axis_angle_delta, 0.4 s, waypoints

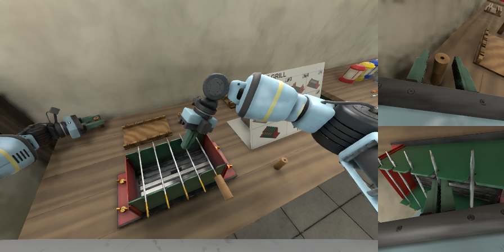R 449 11 122, -35 43 -83, 31 -79 -53, 4. L 651 444 47, 70 -67 -25, -70 -72 -2, 42. Base. Head 0 47. Camera 198 0 480, 69 0 -73, 0 -100 0

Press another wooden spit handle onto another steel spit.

right position: 0.0 0.0 -0.1; rotation: -0.75 -0.65 0.13 0.1; gripper: 0.0
left position: 0.0 0.0 0.0; gripper: 0.0
head: -0.1 -0.1
